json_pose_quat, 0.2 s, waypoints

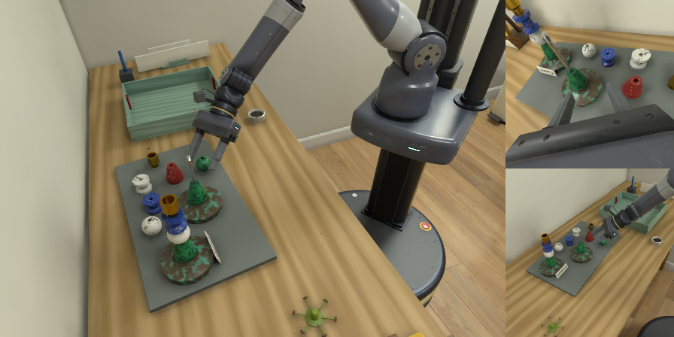R 551 -316 98, 78 8 -62, 10 -100 0, 60. Base. Camera 982 221 663, -57 -49 -66, -61 79 -6
{"arm": {"position": [0.551, -0.316, 0.098], "rotation": [0.021, -0.899, -0.044, -0.435], "gripper": 0.060}, "base": [0.000, 0.000, 0.000]}

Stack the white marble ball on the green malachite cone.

{"arm": {"position": [0.564, -0.353, 0.096], "rotation": [0.033, -0.902, -0.070, -0.425], "gripper": 0.058}}
